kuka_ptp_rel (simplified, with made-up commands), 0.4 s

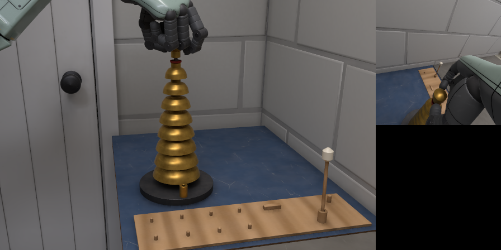R joints -5 8 125 -20 -97 51, 595 -5 284, 22 20 -95, 66 -76 -1, 20, tips 23 29 129, 23 83 130, 8 53 81, -14 49 73. Torso joints 837. Base. Camera 411 -748 400, 26 91 -32, 96 -27 0

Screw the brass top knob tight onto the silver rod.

PTP_REL {A1 11.50, A2 0.69, A3 -0.90, A4 25.46, A5 3.03, A6 -28.81}
GRIP(18.1)
SET_thumb({thumb_x -0.1, thumb_y 1.4, thumb_z -0.3})
SET_index({index_x 0.7, index_y -1.0, index_z 0.2})
SET_middle({middle_x 0.0, middle_y -0.7, middle_z 5.5})
SET_ring({ring_x -0.2, ring_y 0.0, ring_z 3.6})
